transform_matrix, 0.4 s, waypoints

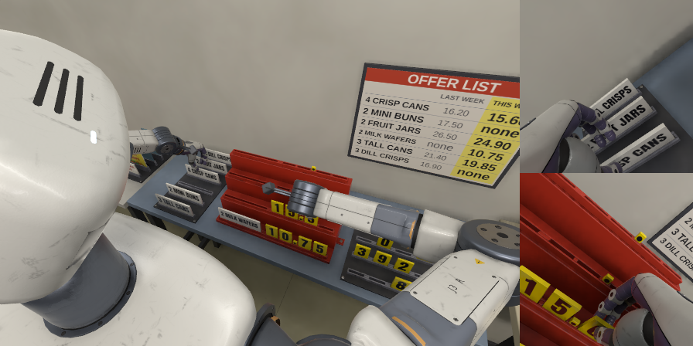R 528 -76 932, 5 0 -100, 100 0 5, 3, tips 15 38 125, 24 55 126, 6 55 126, -10 41 60, -21 40 54. L 631 414 887, 4 0 -100, -100 1 -4, 26, tips 15 -27 124, 24 -68 125, 6 -68 125, -10 -40 66, -21 -39 60. Base. Camera 25 -206 1571, 64 37 -67, 44 -90 -8
right matrix: -0.001 0.999 0.051 0.528 1.000 0.001 0.000 -0.076 0.000 0.051 -0.999 0.932; gripper: 0.003; thumb: 0.015 0.038 0.125; index: 0.024 0.055 0.126; middle: 0.006 0.055 0.126; ring: -0.010 0.041 0.060; little: -0.021 0.040 0.054
left matrix: -0.010 -0.999 0.038 0.631 -1.000 0.010 0.003 0.414 -0.003 -0.038 -0.999 0.887; gripper: 0.026; thumb: 0.015 -0.027 0.124; index: 0.024 -0.068 0.125; middle: 0.006 -0.068 0.125; ring: -0.010 -0.040 0.066; little: -0.021 -0.039 0.060
base: 0.000 0.000 0.000

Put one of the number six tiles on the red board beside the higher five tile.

right matrix: -0.002 0.999 0.048 0.526 1.000 0.002 0.000 -0.076 0.000 0.048 -0.999 0.936; gripper: 0.007; thumb: 0.015 0.034 0.125; index: 0.024 0.059 0.126; middle: 0.006 0.059 0.126; ring: -0.010 0.041 0.059
left matrix: -0.010 -0.999 0.037 0.631 -1.000 0.010 0.003 0.414 -0.003 -0.037 -0.999 0.887; thumb: 0.015 -0.026 0.124; ring: -0.010 -0.040 0.065
